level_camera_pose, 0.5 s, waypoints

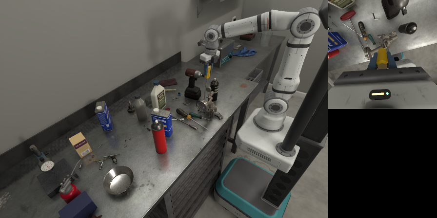R 208 539 958, -4 100 5, 81 0 59, 25. Base. Camera 853, -6 64 77, 100 10 0
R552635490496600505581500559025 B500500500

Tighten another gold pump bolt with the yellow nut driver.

R551635491496600505580500560015
